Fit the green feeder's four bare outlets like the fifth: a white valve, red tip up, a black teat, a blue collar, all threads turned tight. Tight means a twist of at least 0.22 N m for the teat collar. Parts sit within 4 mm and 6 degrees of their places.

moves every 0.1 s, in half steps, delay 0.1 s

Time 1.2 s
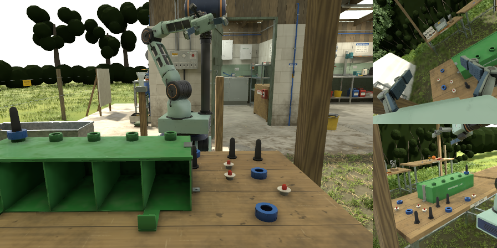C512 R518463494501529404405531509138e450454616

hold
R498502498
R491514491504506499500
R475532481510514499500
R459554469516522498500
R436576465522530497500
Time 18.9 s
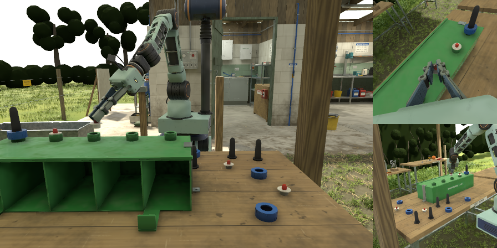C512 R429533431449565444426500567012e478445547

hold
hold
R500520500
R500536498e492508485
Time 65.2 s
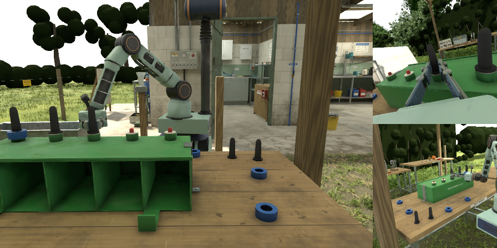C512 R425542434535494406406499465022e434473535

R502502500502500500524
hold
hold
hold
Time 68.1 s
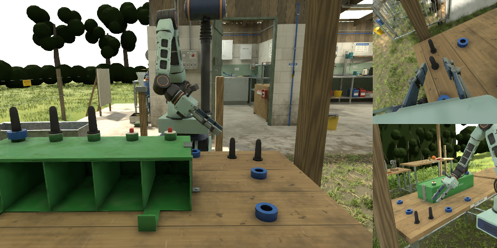C512 R530558483576563485481500402052e479445547

R508500503
hold
hold
R514526498
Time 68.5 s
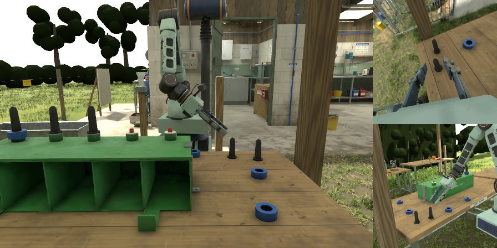C512 R533559484576564488484500401052e480444547

R528554496500500500486
R535568493
R533562493
R528550496
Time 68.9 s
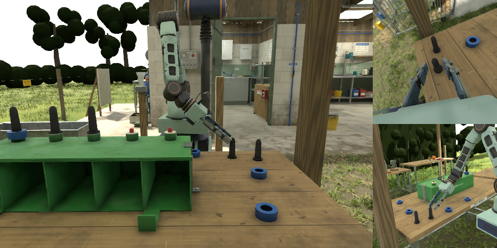C512 R538568483576564488485500401042e479449538

R518536497
R508520499
R504508499
R502502500
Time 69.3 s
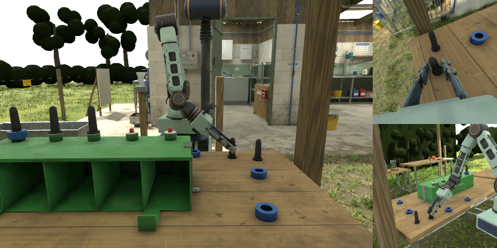C512 R543577482576564488485500401038e479454530

hold
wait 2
R500500500500500500480
hold
hold
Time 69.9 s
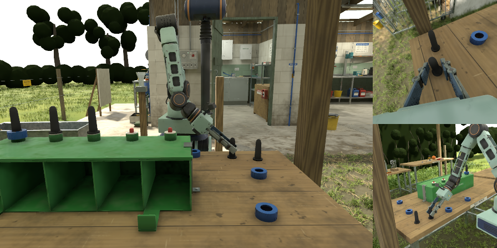C512 R543577482576564488484500401038e479454530

hold
hold
hold
R489490494500504500500
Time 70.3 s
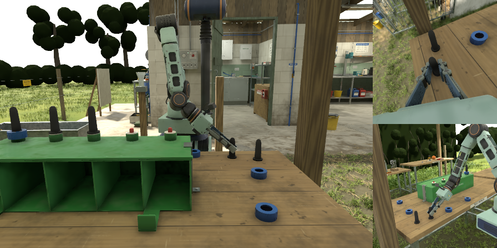C512 R543577482576564488484500401020e479454530

R471474484500512500500
R447454469500522500500
R427436456500530500500
R416424449500534500500
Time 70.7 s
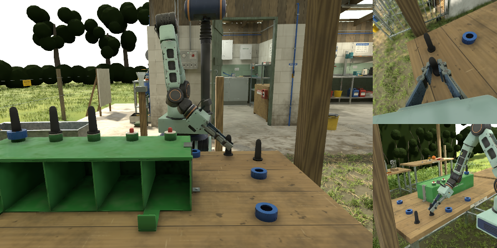C512 R537571478574564481476500403019e478450536

R409420444500536500500
R407418443500538500500
R405420445500540500500
R401424446500540500500
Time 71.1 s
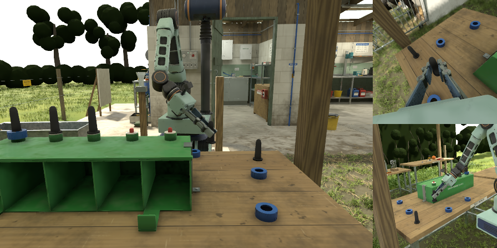C512 R518554467567565462451500413019e479443551

R396428440500540500500
R398440438500538500500
R395446432498538500500
R393452429498540500500
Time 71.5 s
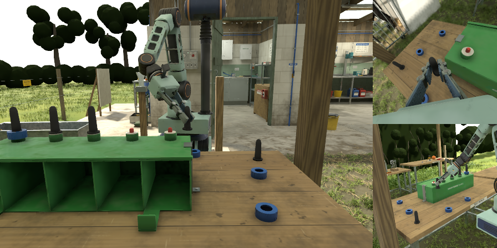C512 R495539455553565445428500431019e480440560

R388460427500540500500
R391472433500538500500
R392482439498536500500
R406488451498532500500
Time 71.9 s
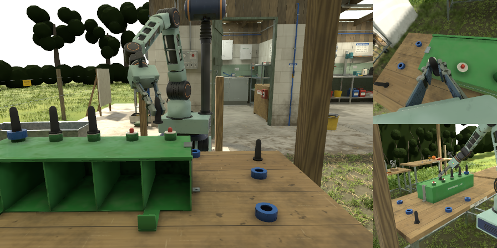C512 R472530440535565433411501454019e478441557

R430492464498524500500
R458496478498514502500
R482498490500506502500
R498500498500502500500
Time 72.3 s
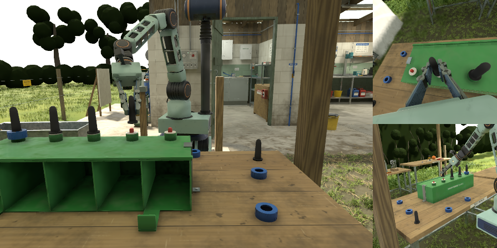C512 R456528431522565427404500471019e475443553

hold
hold
R502512502
R502524502
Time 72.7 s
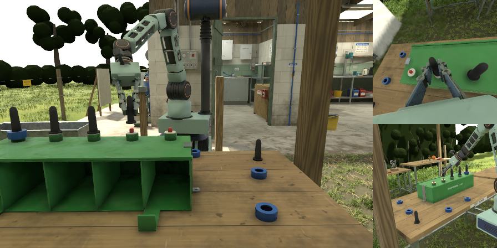C512 R455528431522565427404500472019e475443553

R502530500
R502528500
R500522500
R502518502
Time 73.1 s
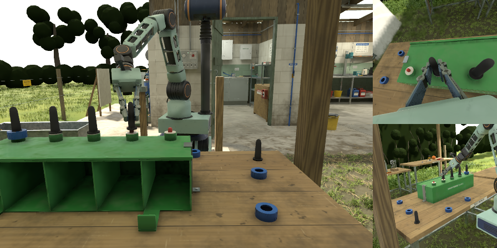C512 R456533431522564427404500472019e474444551

R502518500
hold
hold
R500500502
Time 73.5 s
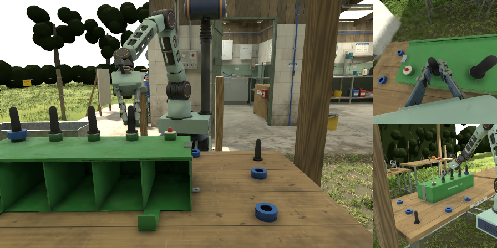C512 R456536431522564426404500472021e474444550

R500500502500500500525
hold
hold
hold
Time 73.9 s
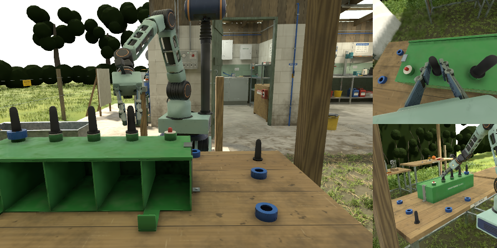C512 R456536431522564427404500472034e474444550

hold
hold
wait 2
R494504525500500500506
R494506553
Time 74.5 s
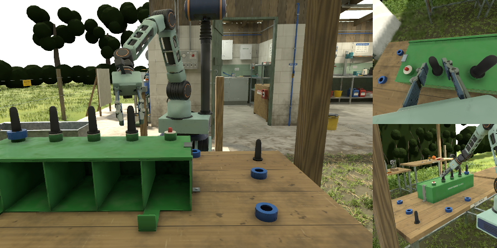C512 R456536432522564427404500472047e474444550

R517512576500494500500
R552520583500486500500
R585526575500476500500
R606528562502466500500
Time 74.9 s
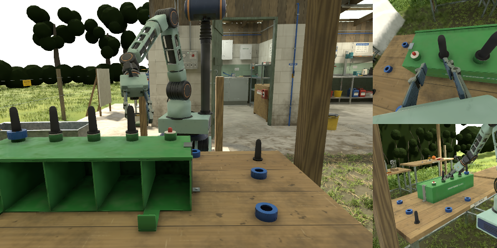C512 R462539448526564428406500466052e476441559

R618532550502460500500
R624530545502458500500
R625526539502458500500
R624526535502458500500
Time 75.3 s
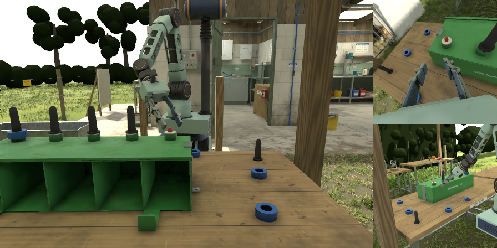C512 R488545458545564438420500441052e479440561

R626526532500460500500
R626526532500460500500
R622526533500460498500
R622526531502460498500
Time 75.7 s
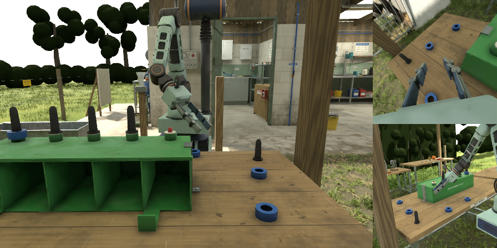C512 R515551465561565455441499419052e481441557

R622524533502460500500
R624522533500460500500
R613518530500464498500
R603518530500468498500
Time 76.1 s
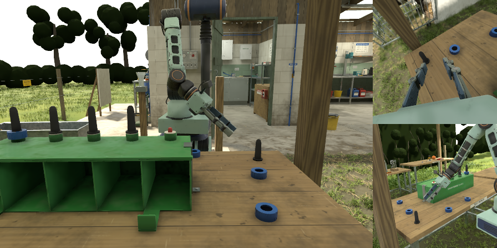C512 R542556472572565475467500406052e483444548

R582514525500474500500
R557508516500482500500
R529504508500490500500
hold
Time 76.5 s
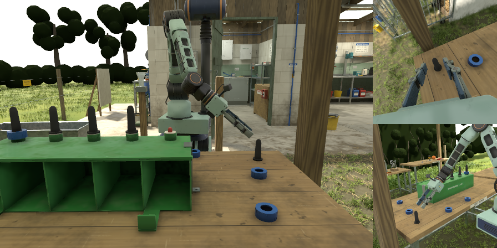C512 R558559477575565488484500401052e486447540

hold
hold
hold
R514526498
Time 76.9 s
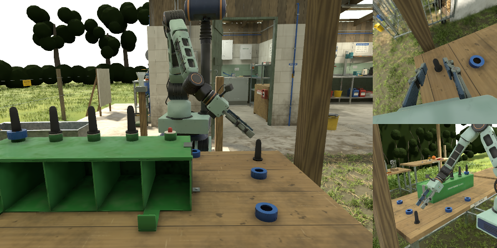C512 R558559477575565488485500401052e487447540

R528552496500500500486
R535566493
R533562493
R528550496
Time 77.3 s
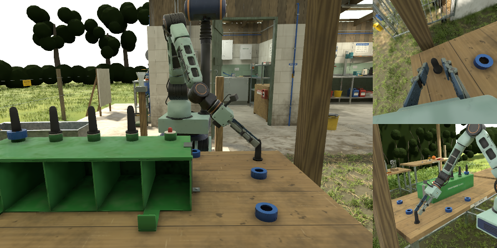C512 R564570476575565489485500401038e487452531

R518536497
R508520499
R504508499
R502500500
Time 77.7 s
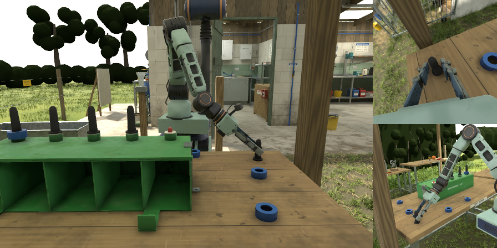C512 R567577475575565489485500401038e488458524

hold
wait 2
R500500500500500500479
hold
hold
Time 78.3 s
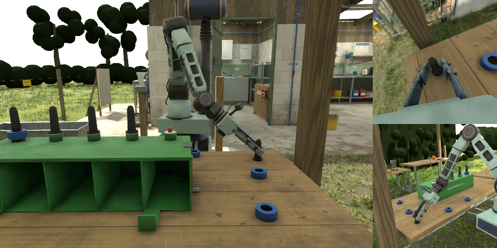C512 R567577475575565488485500401038e488458524

hold
hold
hold
R489492494500502500500
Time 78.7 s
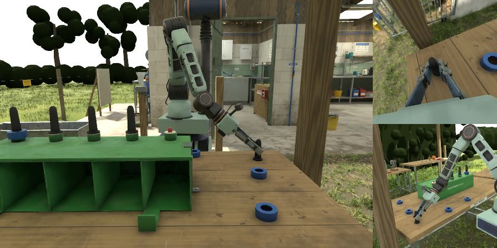C512 R567577475575565488485500401021e488458524

R471478484500506500500
R450460473500514498500
R430444462500524498500
R416434451500534500500
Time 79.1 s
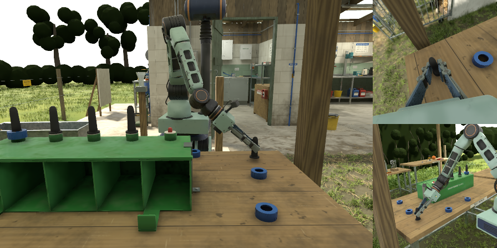C512 R562572472575564484479500402019e486455528

R412432450500536500500
R407432447500538500500
R407432447500538500500
R409434446500538500500
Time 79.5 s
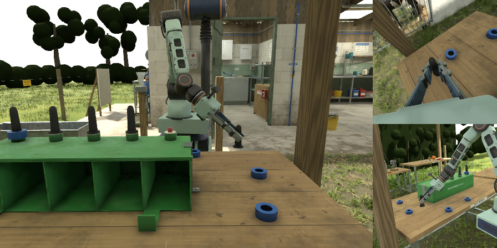C512 R542558461568564465454500411019e483446542

R407436445500538500500
R403438443500538500500
R403440445500538500500
R401442446500538500500
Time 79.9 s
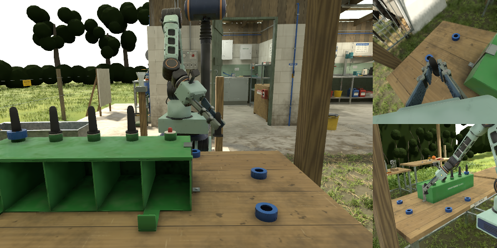C512 R522543449556564448431501427019e483442554

R397444444500540502500
R402450447498538502500
R406460451498534500500
R417476457500530500500
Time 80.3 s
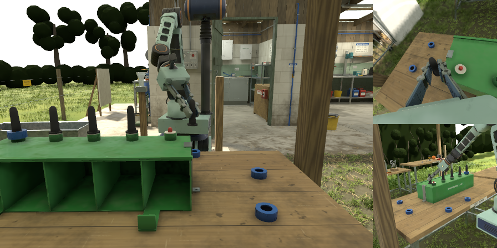C512 R502533439541565436415500447019e483440559

R435490467500524500500
R461498479498514500500
hold
R496500499500502500500
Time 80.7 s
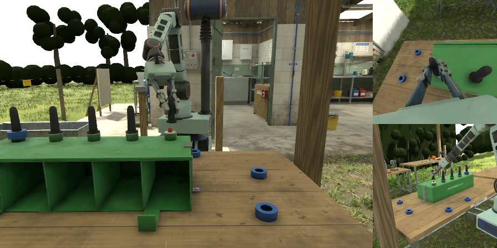C512 R486528431527565429407500464019e482441557

hold
hold
hold
R502512502
